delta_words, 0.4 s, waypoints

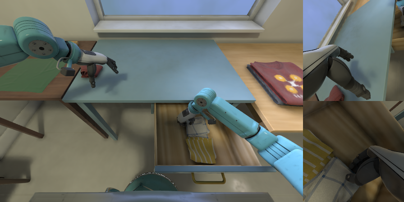R 205 567 248, 42 91 0, -91 42 0, 15, tips 15 32 124, 21 62 125, 4 62 125. L -200 314 350, -3 100 6, -65 2 -76, 96, tips 16 12 123, 21 -105 125, 4 -107 126. Base. Head 0 54. Camera 1209, 0 81 58, 100 0 0

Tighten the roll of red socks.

R right 4 up 55 near 17 cw 1 tipleft 7 close 1t500499500i500500500m500500500 L left 16 down 2 away 14 tipaway 3 cw 4 tipleft 2t500500501i500499500m500500500 B500500500 E501500
